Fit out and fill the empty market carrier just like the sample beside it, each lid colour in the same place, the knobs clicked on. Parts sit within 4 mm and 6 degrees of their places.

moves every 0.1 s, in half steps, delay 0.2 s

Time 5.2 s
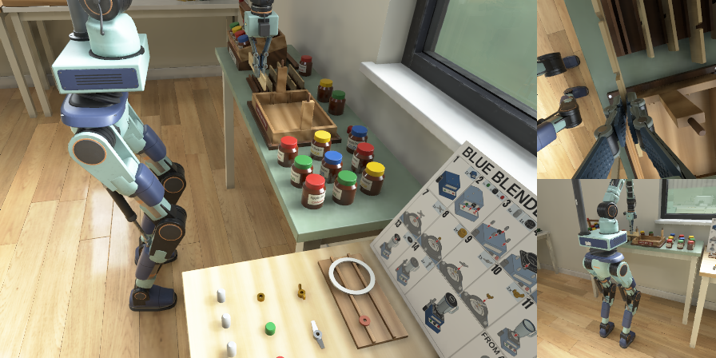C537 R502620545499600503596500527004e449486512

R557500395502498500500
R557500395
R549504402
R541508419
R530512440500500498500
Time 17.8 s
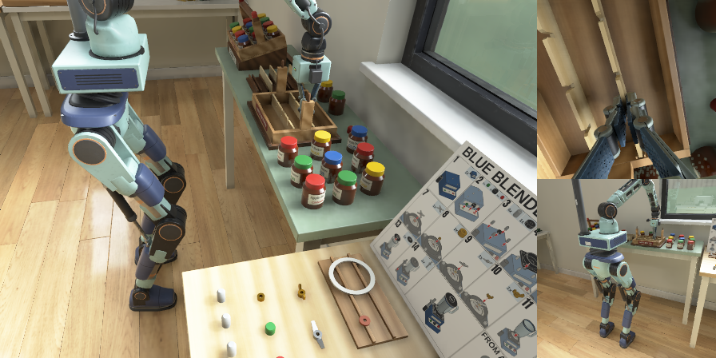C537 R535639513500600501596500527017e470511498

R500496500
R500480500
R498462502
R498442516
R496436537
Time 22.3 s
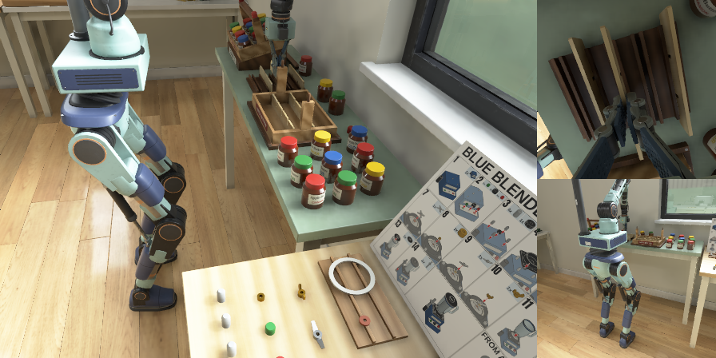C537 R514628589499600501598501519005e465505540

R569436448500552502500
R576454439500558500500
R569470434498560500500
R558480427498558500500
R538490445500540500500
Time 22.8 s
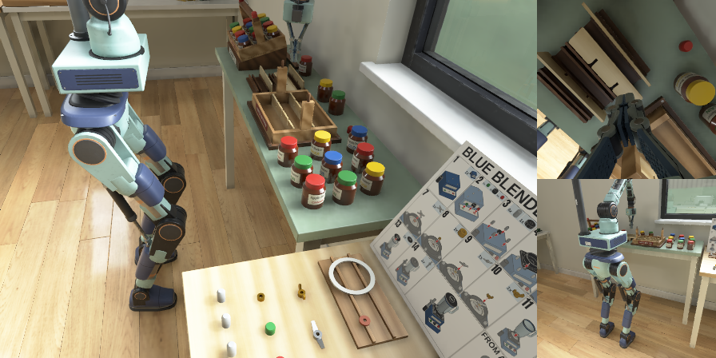C537 R530615576499600501596501473000e464503535

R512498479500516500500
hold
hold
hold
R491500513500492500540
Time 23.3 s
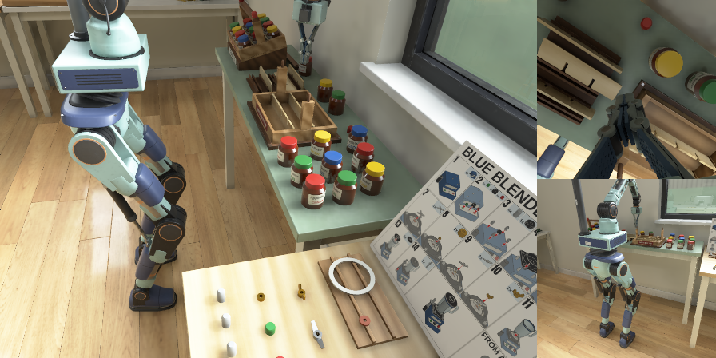C537 R535613569499600501590501456000e465504533

R481500530500482500540
R469504550500466500540
R460510561500452500540
R457518563500442498528
R462528557500442498500
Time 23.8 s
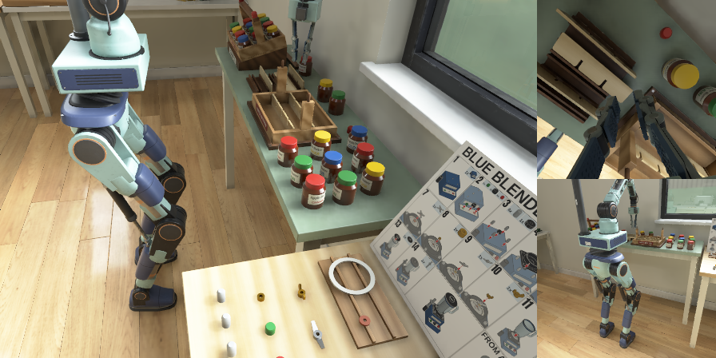C537 R529614579499600501598501478037e464503536

R469544546500446500500
R478554535500454500500
R486546520502466500500
R495530507502482500500
R500516500
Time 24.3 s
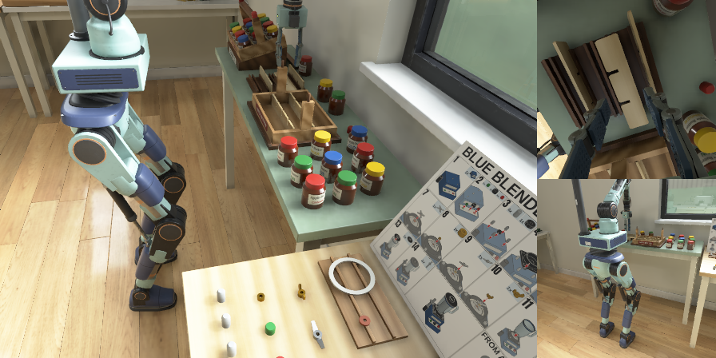C537 R521626590499600500597501525051e466507540

hold
R500498500500500500500
R500498500
R500502500
R500514500
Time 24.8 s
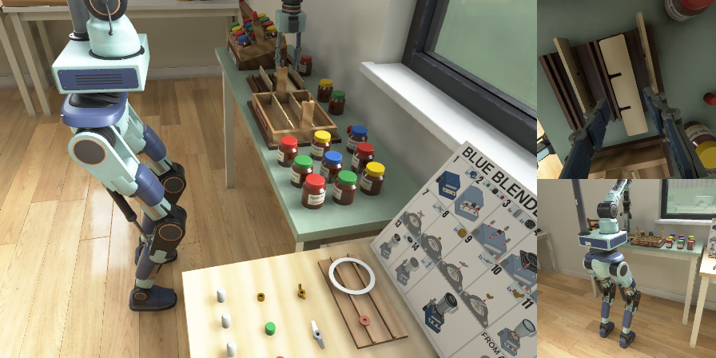C537 R521627590499600501596501527051e467508540

R498528500
R498538500
R498542500
R500536500
R500524500
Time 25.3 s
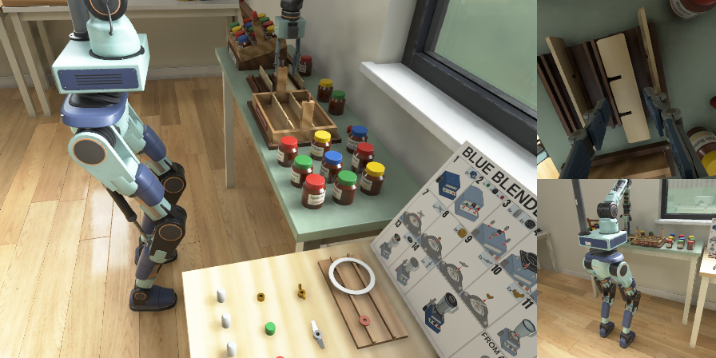C537 R521635590499600500596501527051e469512541

R500510500
hold
hold
R500502500
R500506500
R500508500
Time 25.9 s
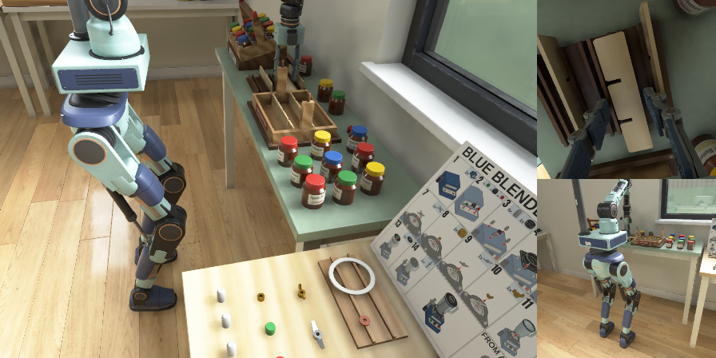C537 R521638590499600501596500527051e470514542

R500506500
R500506500
R500508500
R500508500
R500500500
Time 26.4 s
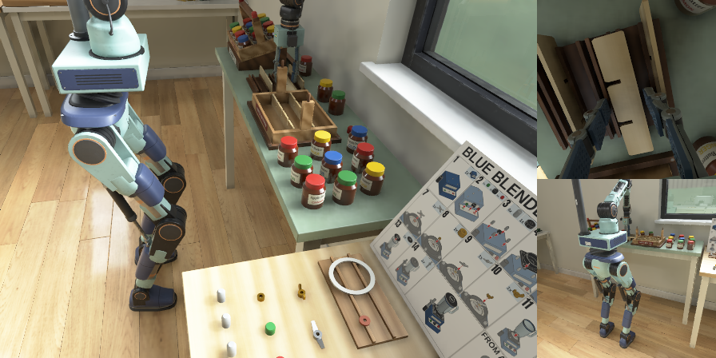C537 R521639590499600500596501527051e471515542

hold
hold
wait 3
R500498500
hold
R500498500
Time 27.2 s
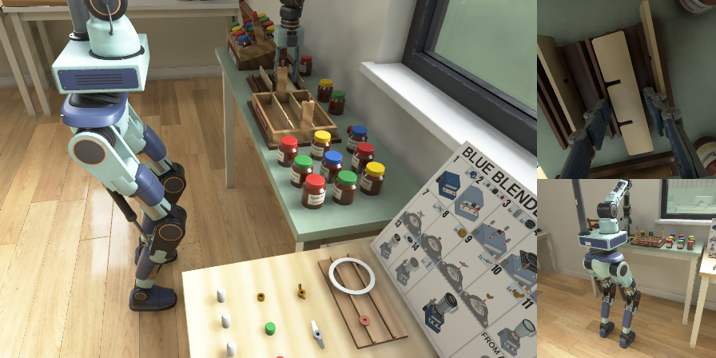C537 R521639590499600501596501527051e470515542

hold
hold
R500500500500500498475
hold
hold
hold
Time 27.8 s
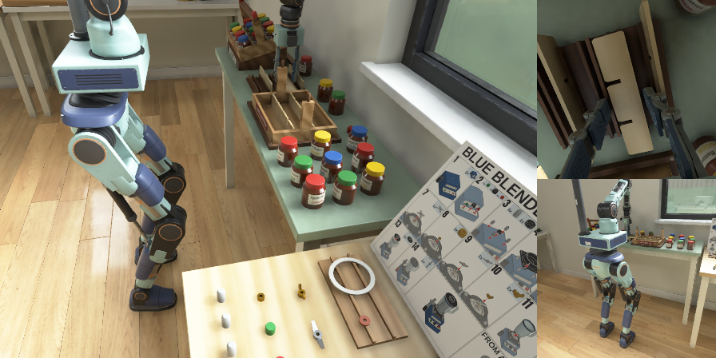C537 R521639590500600501596500527043e470514542

hold
hold
R500490500
R500474500500504500500
R494460499500518502500
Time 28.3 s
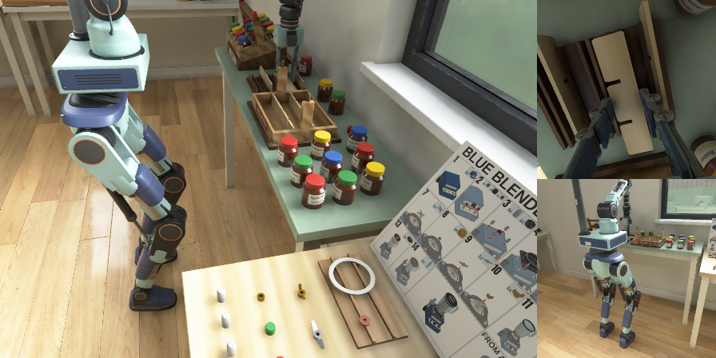C537 R521639590500600500596500527039e470514542

R486452498500540502500
R478454498500556500500
R470464497500562500500
R463476496500562502500
R463484496500560502500
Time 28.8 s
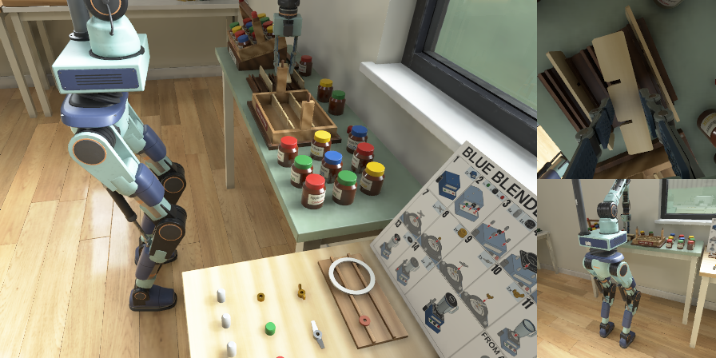C537 R516627590500600501599500488039e463504542

R461490496500560502500
R461494496500562502500
R463496496500562502500
R465498496498560502500
R465498496498560502500
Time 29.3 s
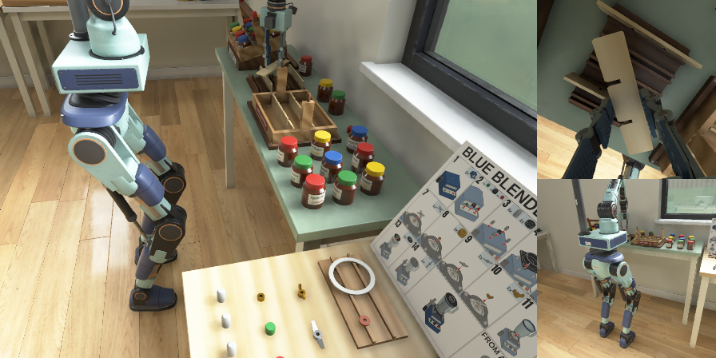C537 R507625588500600502580501441039e454496545

R467500496500560500500
R465500496500562500500
R465500496500560502500
R465500496500562502500
R467500496500562502500
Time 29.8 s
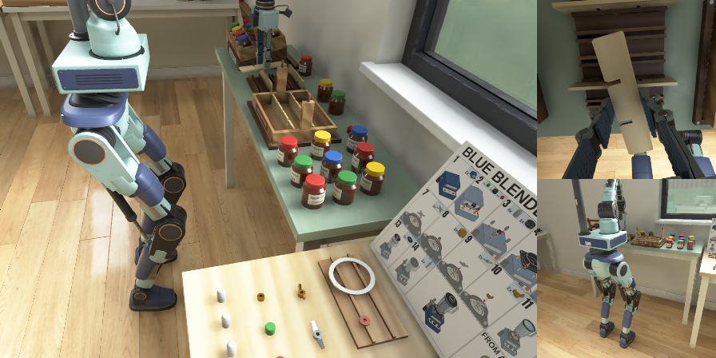C537 R497624587500600501530501405039e446492549

R468500498498560502500
R465502496498560502500
R463502496500562500500
R463504496500562500500
R465506496500560500500
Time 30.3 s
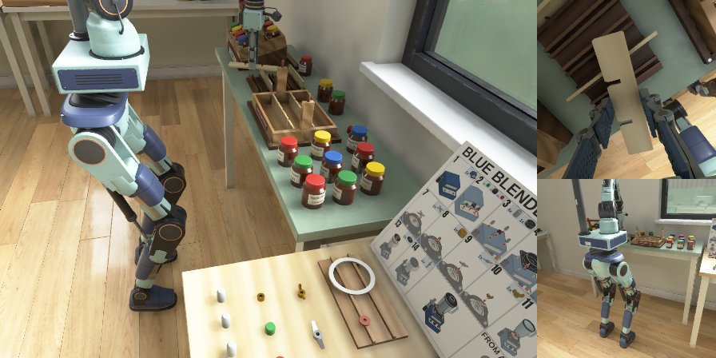C537 R487625586500600501472501404039e439488553

R465510496500560502500
R461514496500562502500
R463518496498560502500
R465526496498560502500
R470536497500562500500
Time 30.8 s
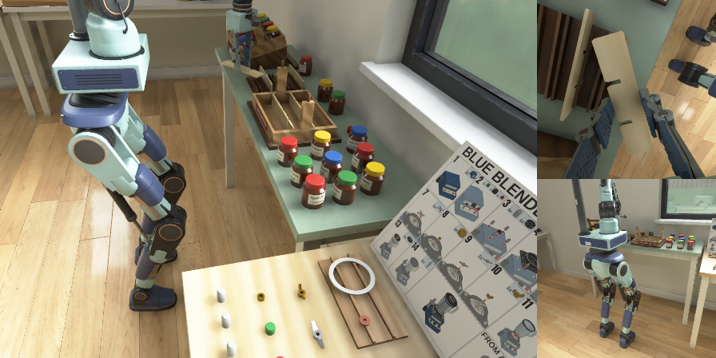C537 R478628585500600501425501434039e432487557

R478540498500554500500
R488534499500540500500
R498522498500522500500
R500510498500508500500
R500502500500502500500
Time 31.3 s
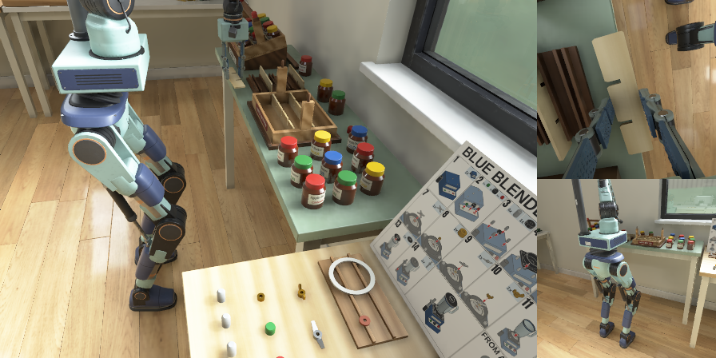C537 R473636584500600501405500470039e432491564

hold
hold
R500502500
R500508500
R500512500
R500512500
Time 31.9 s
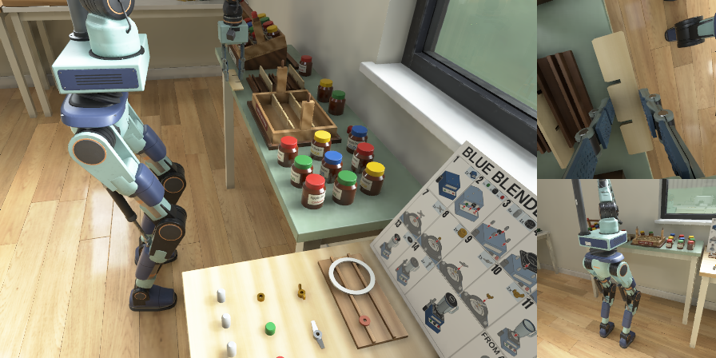C537 R473637584500600501404500472039e432492564

R500510500
R500510500
R500512500
R500512502
R500510502
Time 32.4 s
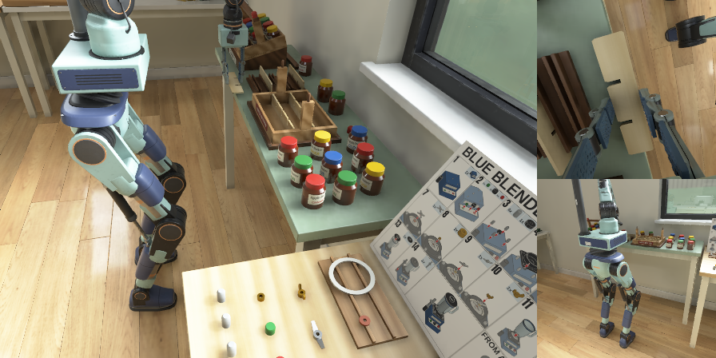C537 R473641584500600501404500472039e434493565

R500508500
R498508498
R498506500
R500506500
R502506500
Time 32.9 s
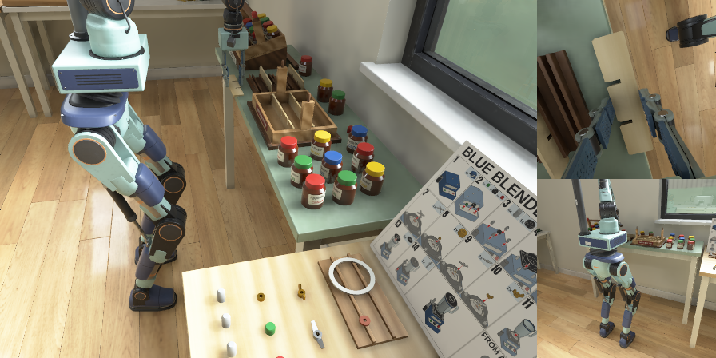C537 R473643584500600501404500472039e435495566

R500508500
R500500500
hold
hold
hold
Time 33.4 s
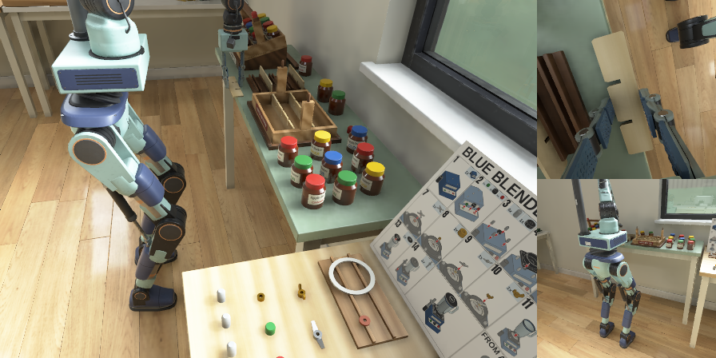C537 R473643584500600501404500472039e436495566

hold
hold
R500500500500500500517
hold
hold
hold
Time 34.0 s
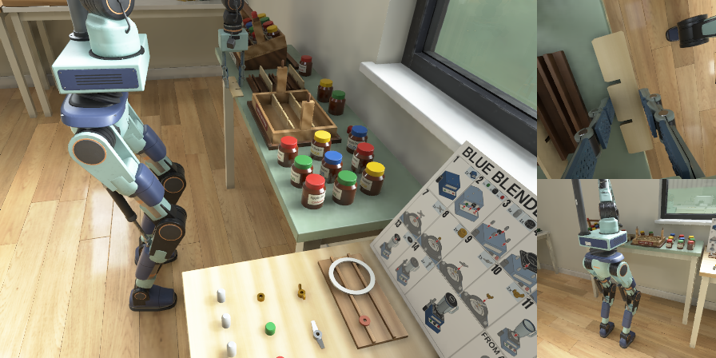C537 R473644584500600501404500472055e436495566

R500496500
R500486500500502502500
R500476500
R500464500
R500458500
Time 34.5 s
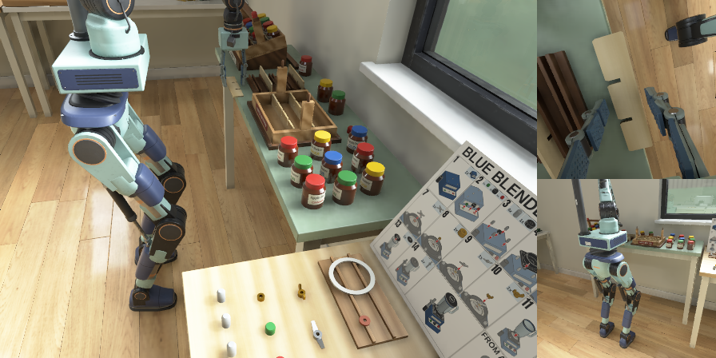C537 R473640584499600501404500473056e434494565

R498454500
R500462498
R500478500
hold
hold
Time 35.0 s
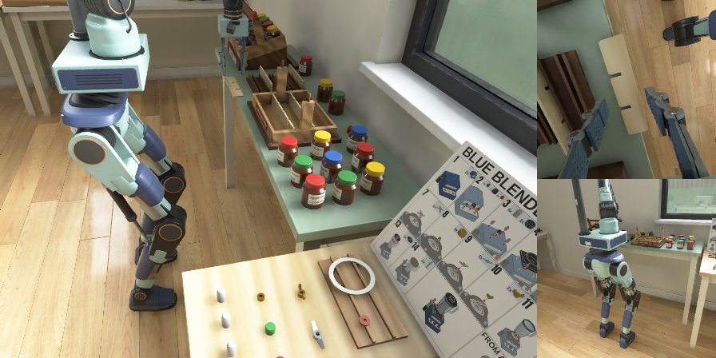C537 R472631584499600501404500473056e429488561

hold
R500500502
R500500504 B500499500
R501500508 B499497500
R501500510 B498494500
R502500514 B498493500
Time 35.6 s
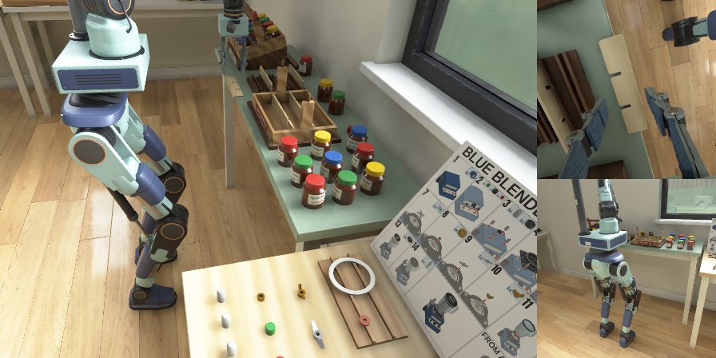C537 R473631585499600501404500473056e428488561

R502500518 B498491501
R502500522 B497490501
R500500522 B497488501
R503500526 B497487500
R505500530 B496486501
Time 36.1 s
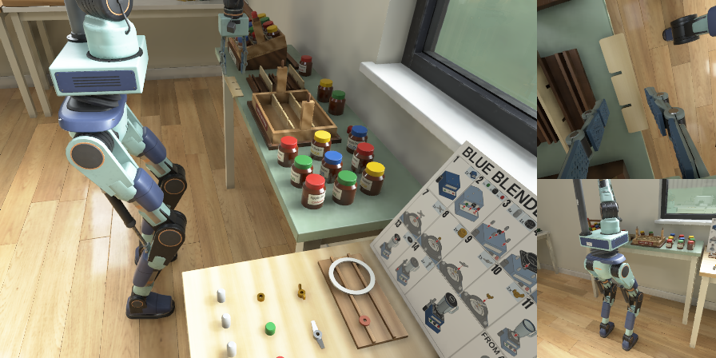C537 R473631585499600501404499473056e427490559

R503500530 B496486501
R501500530 B496485501
R503500530 B496485500
R503500532 B495484501
R503500532 B496484501
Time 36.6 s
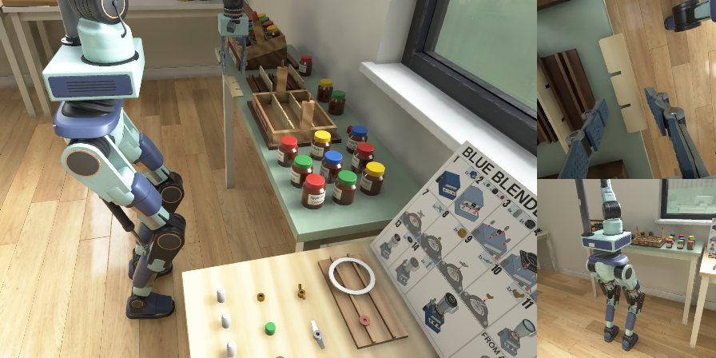C537 R473631585499600501404500473056e426492555

R503500530500502500500 B496485501
R505500530 B496486500
R501500528 B496487500
R501500526 B497487501
R504500522 B497488501
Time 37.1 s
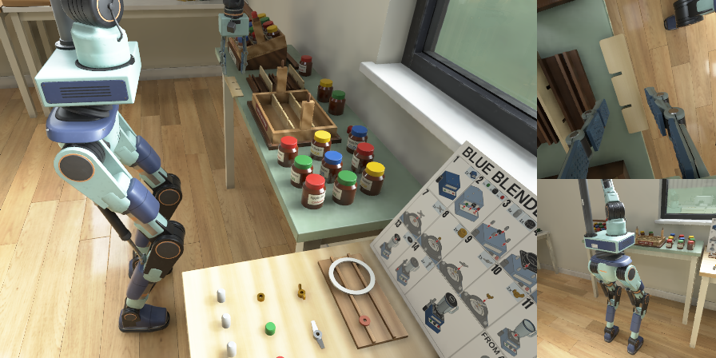C537 R473631585499600501404499473056e425495551

R504500518 B497490501
R502500516 B498493500
R499500514 B499494500
R501500508 B499496500
R500500504 B499497500
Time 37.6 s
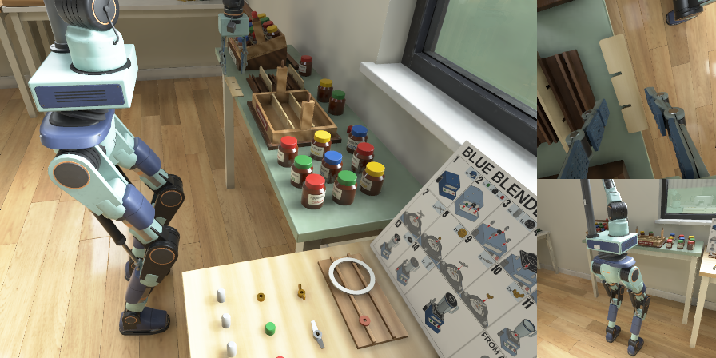C537 R473631585499600501404500473056e424497548

R500500502
hold
hold
hold
hold
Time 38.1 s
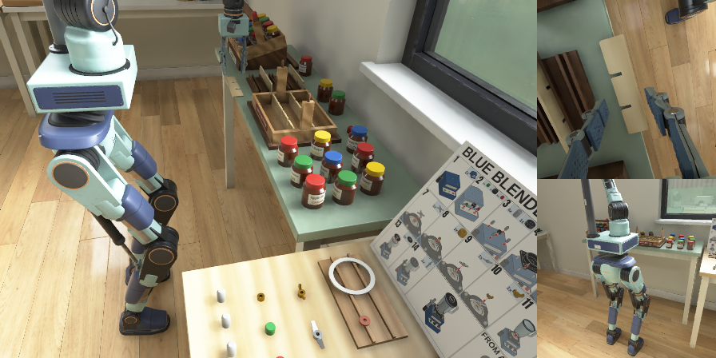C537 R473631585499600501404500473056e424497547

hold
Re482506516
Re469512527
Re465516530
R500502500e465518530
R498502500500500498468e463518530
R488506499505500485500e449500515
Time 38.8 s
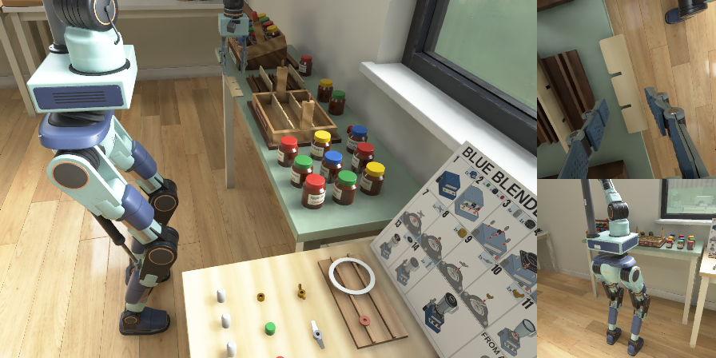C537 R473631584499600501404499473056e417500553

R476512496507500473500
R467512493508500465500
R467514493510500463500
R465514494510500463500
R467512493510502463500
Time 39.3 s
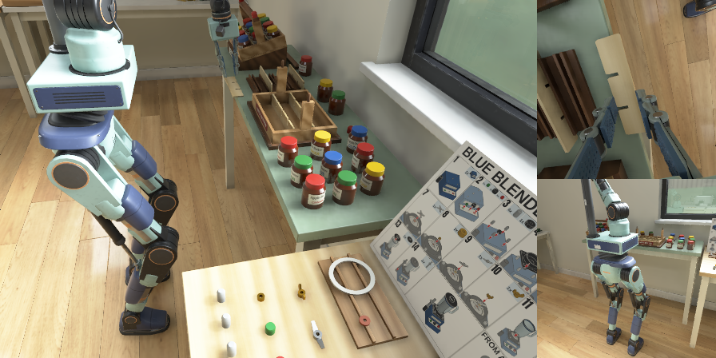C537 R468633584520598507406521473024e402497553

R467512495508502463500
R469514493508500463500
R469514493510500463500
R469514493510500465500
R479514496510500463500
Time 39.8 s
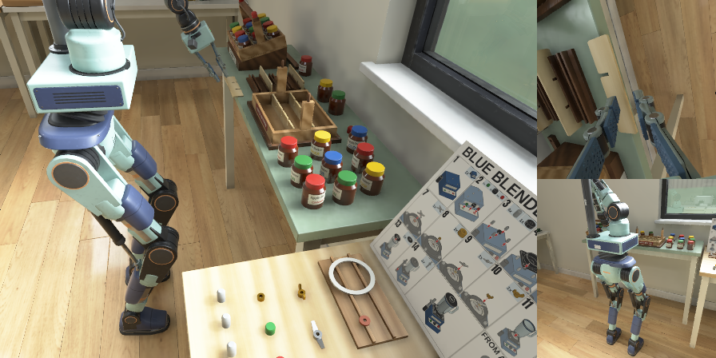C537 R458637582554582516420557478024e387499555

R494516499510500463500
R502518502510500463500e438584543
R502518502510500463500e438592539
R500518500510500463500
R502518500510502463500
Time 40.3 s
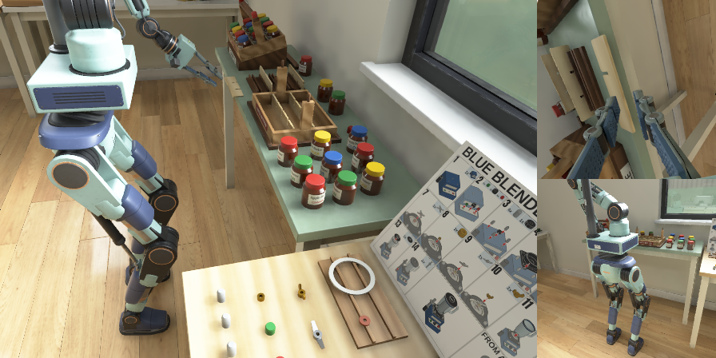C537 R456641582576560523442580484024e369519566

R502518502510502463500
R502516502508500463500e459610512
R500516500508500463500e479604512
R500518500510500463500e491606511
R502518500510500463500e499606508
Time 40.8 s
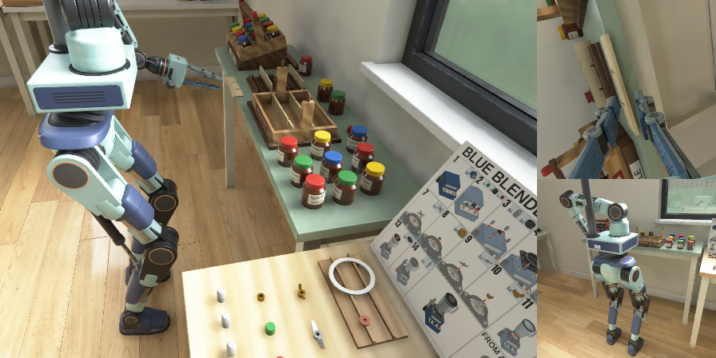C537 R456645582592528527473596493024e357547570

R502518498510500465500e506602503
R500510498506500477500
hold
hold
R500500502500498500500
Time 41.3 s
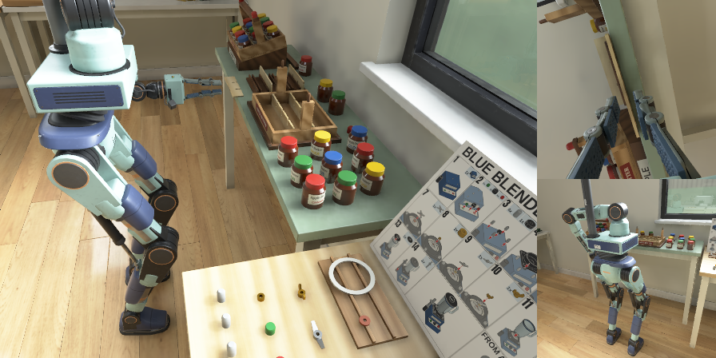C537 R456649581596499527500600501024e357567571

hold
hold
R508498503
R515498505
R519498506498498500500
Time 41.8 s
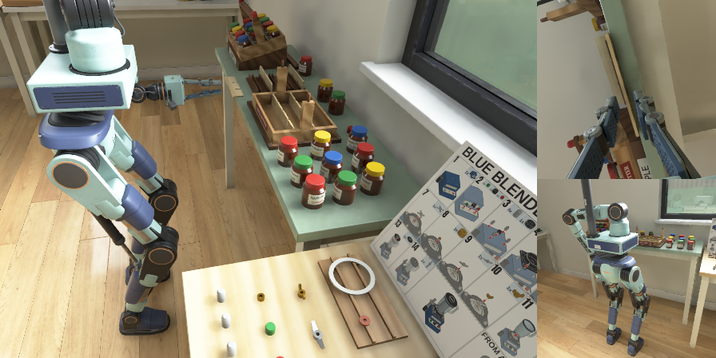C537 R456649582596499528501600501024e358568571

R519498506
R521498506500498498500
R523500506
R525500508
R523500508
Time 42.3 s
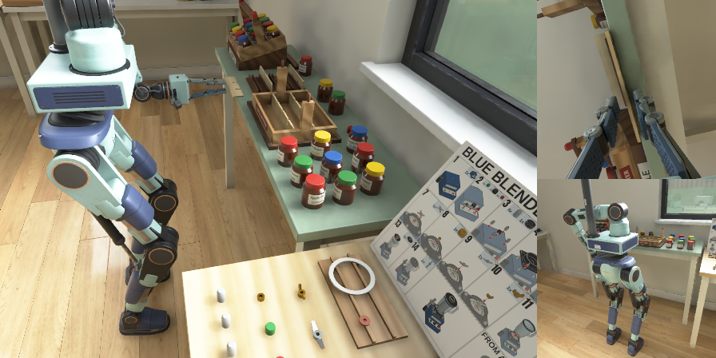C537 R461648583596499530502600500024e360569572

R515500505
hold
hold
R500500500
R500500500500500500476
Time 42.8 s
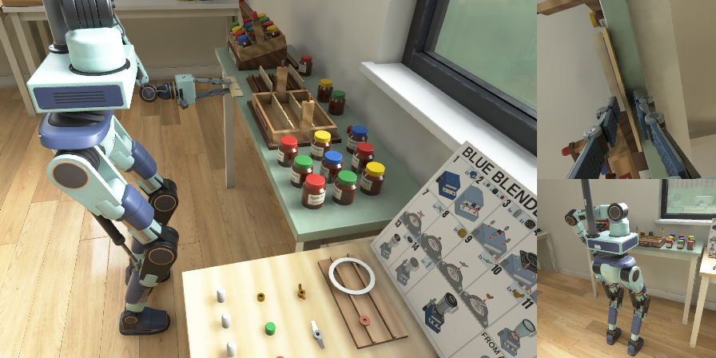C537 R465648584595499530502600500024e362570573

hold
hold
hold
hold
hold
R500498500
